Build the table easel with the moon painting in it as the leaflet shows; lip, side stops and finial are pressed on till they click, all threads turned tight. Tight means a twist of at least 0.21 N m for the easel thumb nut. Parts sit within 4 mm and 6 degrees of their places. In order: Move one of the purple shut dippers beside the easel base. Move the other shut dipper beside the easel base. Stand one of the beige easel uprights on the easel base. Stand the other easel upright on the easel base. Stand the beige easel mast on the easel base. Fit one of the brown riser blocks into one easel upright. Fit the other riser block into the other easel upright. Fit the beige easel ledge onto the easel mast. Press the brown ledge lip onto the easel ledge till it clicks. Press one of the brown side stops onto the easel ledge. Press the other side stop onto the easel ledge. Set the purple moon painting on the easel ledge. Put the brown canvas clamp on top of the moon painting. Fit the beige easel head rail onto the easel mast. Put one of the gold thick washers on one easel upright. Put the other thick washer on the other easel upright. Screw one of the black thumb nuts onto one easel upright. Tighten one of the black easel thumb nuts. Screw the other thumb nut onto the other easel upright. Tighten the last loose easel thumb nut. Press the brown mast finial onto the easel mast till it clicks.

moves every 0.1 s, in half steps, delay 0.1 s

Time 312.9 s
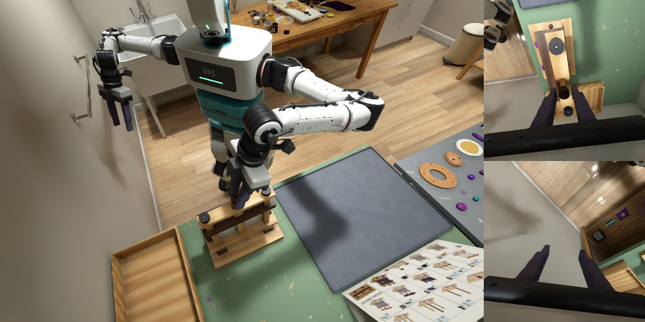C553 R365664421484594470588500453067e351617510 L487644322472595487540500408034e570605361

L500498500
L499484502499500502500
L499470502
L503458503499498502500
L509452508498494499500e500478506
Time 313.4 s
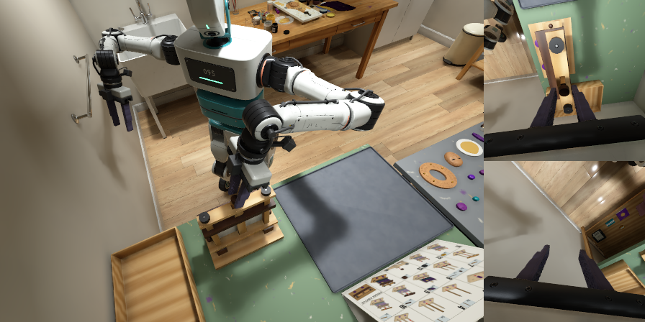C553 R365664421484594470588500453067e351617510 L487639322471595487540499408034e569603361

L529456528500488494500e509474513
L550464546501482490526
L571468561500478487500
L583470572500476487500
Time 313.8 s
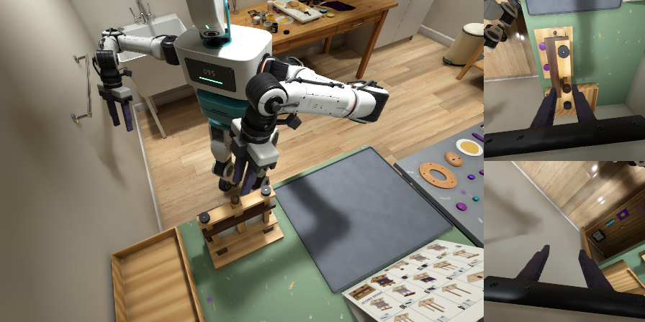C553 R365664421484594470588500453067e351617510 L495630329478596483550496413034e574599365

L587474580502476491500
L584478583505478494500
L572484576506482500500
L562488566505486504500e546518545
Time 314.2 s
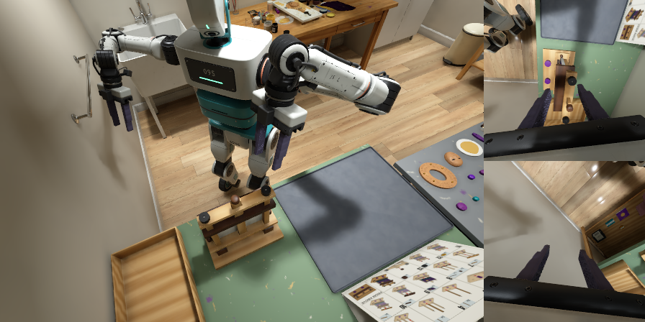C553 R365664421484594470588500453067e351617510 L514624346486597481564494423060e585603374

L546492553505492507500e539512544
L530496539503496508500e528512535
L514498523503498505500
hold
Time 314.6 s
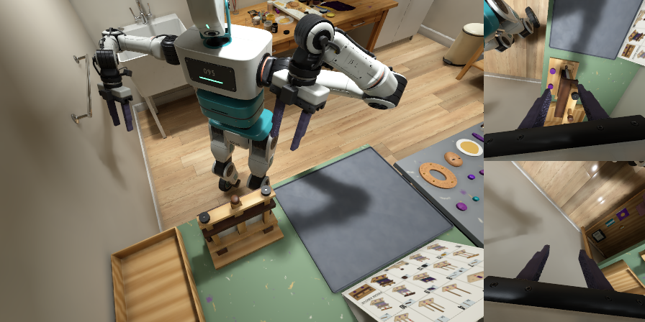C553 R365664421484594470588500453067e351617511 L523623356481597482569499427060e592606381

hold
hold
hold
hold
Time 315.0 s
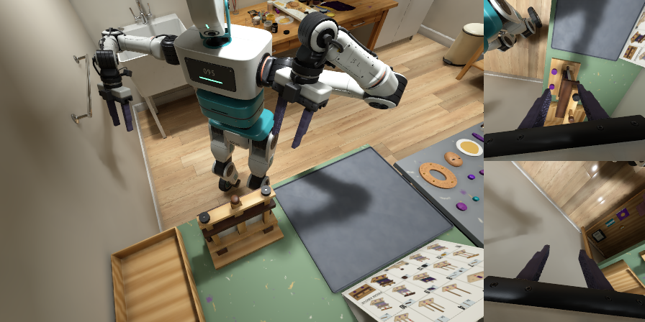C553 R365664421484594470588500453067e351617511 L523623357481597482569500427060e592606381

L500500500
hold
hold
hold
